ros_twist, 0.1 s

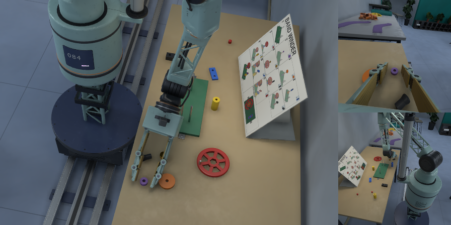R 610 384 28, 81 -13 -58, -16 -99 0, 53. Base. Camera 1278 499 1331, -59 -5 -80, -18 98 7

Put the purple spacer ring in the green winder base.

twist: {linear: {x: 0.000, y: 0.000, z: 0.000}, angular: {x: 0.00, y: 0.00, z: 0.00}}
gripper: {position: 0.013}
cmd_vel: {linear: {x: 0.000, y: 0.000}, angular: {z: 0.00}}
